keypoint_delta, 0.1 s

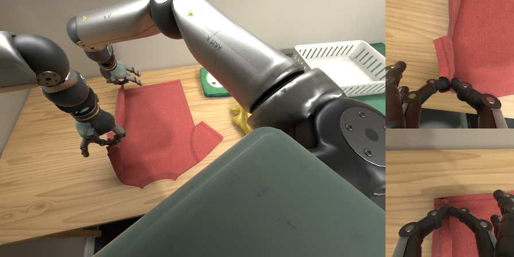R -317 521 576, -9 92 39, 97 -1 26, 0, tips 0 -10 144, 23 77 145, 0 3 144, -23 78 145. L -257 471 247, -2 100 0, 97 2 25, 0, tips 0 9 142, 23 -77 145, 0 -8 143, -23 -78 145. Base. Head -38 57. Camera 594, 0 85 53, 100 0 0

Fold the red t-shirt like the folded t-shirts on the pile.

R510500502500500501500500501t500511495i500500501m500486493r500500500 L522501505500500502500500502t500478487i500500500m500534477r500499499 B500500500
